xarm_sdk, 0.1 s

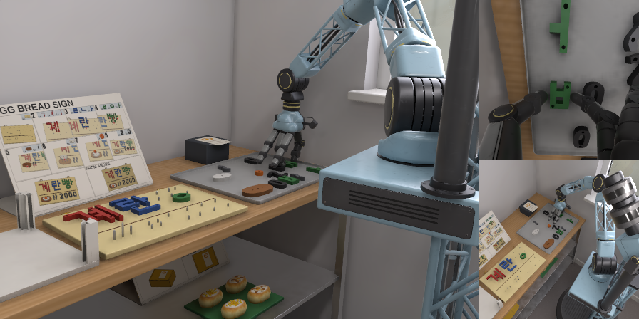R 622 -443 28, 0 0 -100, 9 100 0, 41, tips 0 -34 176, 30 124 158, 0 31 178, -30 124 157. Camera -266 1140 490, 55 -80 -25, -82 -58 3
arm.set_servo_cartesian([621.8, -443.2, 27.6, 180.0, 0.2, 174.6])
arm.set_gripper_position(230)
arm.move_thumb(0.0, -33.6, 176.0)
arm.move_index(30.3, 123.8, 157.8)
arm.move_middle(0.0, 30.8, 178.2)
arm.move_ring(-30.3, 124.4, 157.2)

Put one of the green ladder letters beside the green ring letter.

arm.set_servo_cartesian([621.7, -443.3, 26.0, 180.0, 0.2, 174.6])
arm.set_gripper_position(177)
arm.move_thumb(0.0, -28.2, 176.1)
arm.move_index(30.3, 125.3, 157.2)
arm.move_middle(0.0, 25.9, 178.2)
arm.move_ring(-30.3, 124.7, 157.7)
